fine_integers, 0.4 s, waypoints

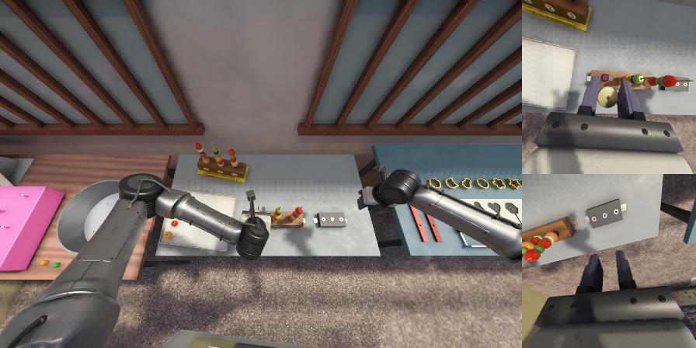R 435 -354 318, 0 0 -100, 0 -100 0, 24. L 369 34 305, 62 0 -78, 1 -100 1, 31. Base. Head 6 64. Camera 221 6 940, 43 4 -90, 10 -99 0
43536,-35446,31804,31415,7,4,2415,36940,3384,30521,29643,243,10387,3083,0,0,0,1009,11221

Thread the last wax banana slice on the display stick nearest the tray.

43598,-35450,31795,31422,12,38,2415,40566,3523,30002,29655,247,10398,2596,-1,-8,1,1025,11216
